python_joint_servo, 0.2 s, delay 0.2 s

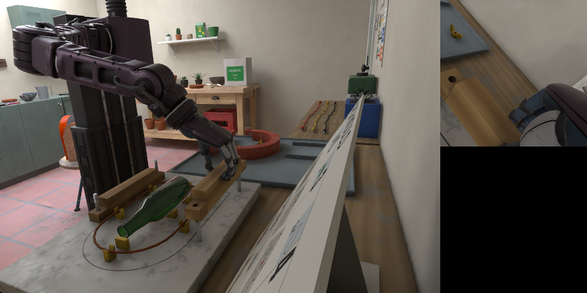R joints 81 51 -98 71 96 -35 -7, 618 -265 115, 2 5 -100, 91 41 4, 22, tips 15 25 107, 19 61 108, 2 58 109, -11 54 104, -23 70 92. Torso joints 708. Base. Camera 919 -683 321, -55 78 -29, 83 56 -6
arm.servo_j([1.414, 0.885, -1.707, 1.235, 1.675, -0.615, -0.122])
arm.gripper.move(0.022)
arm.move_thumb(0.015, 0.025, 0.107)
arm.move_index(0.019, 0.061, 0.108)
arm.move_middle(0.002, 0.058, 0.109)
arm.move_ring(-0.011, 0.054, 0.104)
arm.move_little(-0.023, 0.070, 0.092)
torso.move(0.708)
base.move(0.000, 0.000, 0.000)

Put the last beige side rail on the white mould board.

arm.servo_j([1.385, 0.889, -1.700, 1.234, 1.678, -0.582, -0.136])
arm.gripper.move(0.008)
arm.move_thumb(0.011, 0.053, 0.097)
arm.move_index(0.018, 0.050, 0.107)
arm.move_middle(0.003, 0.048, 0.107)
arm.move_ring(-0.010, 0.044, 0.101)
